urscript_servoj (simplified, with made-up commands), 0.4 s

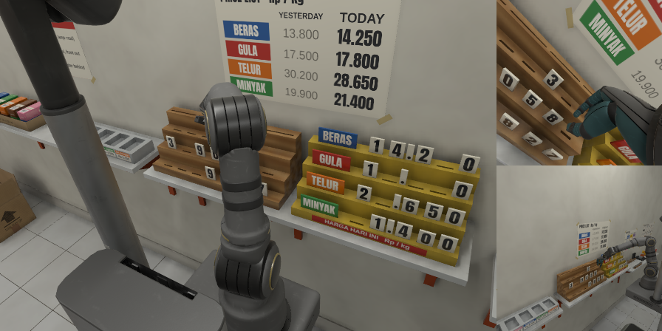R joints -11 7 32 109 -47 44 74, 447 240 1037, 6 0 -100, 100 -6 6, 6, tips 12 26 105, 13 52 106, 6 36 62. Torso joints 542. Base. Camera -283 -259 1585, 67 46 -57, 51 -86 -9
servoj([-0.1856, 0.1243, 0.5579, 1.8995, -0.8237, 0.7720, 1.2856])
rq_move(236)
set_thumb([0.012, 0.026, 0.105])
set_index([0.013, 0.052, 0.106])
set_middle([0.006, 0.036, 0.062])
set_torso([0.542])
set_base([0.000, 0.000, 0.0000])

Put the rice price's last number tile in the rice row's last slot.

servoj([-0.3625, 0.4133, 0.5612, 1.6509, -1.0198, 0.9086, 1.4687])
set_index([0.013, 0.053, 0.105])
set_base([0.000, 0.000, 0.0001])
